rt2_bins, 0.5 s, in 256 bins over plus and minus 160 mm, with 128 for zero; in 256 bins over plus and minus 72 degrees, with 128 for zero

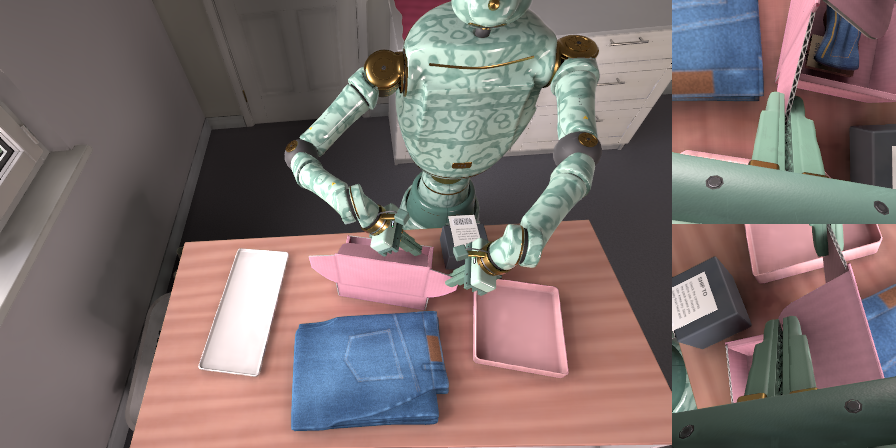R 514 -183 226, 14 69 -71, 98 -21 -1, 2. L 584 -104 195, -11 -49 -86, -98 20 0, 2. Base. Camera 1020 -289 1038, -58 -9 -81, -2 100 -9

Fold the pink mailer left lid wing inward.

0 123 82 189 123 129 128 221 128 128 128 128 128 128 254 128 128 128
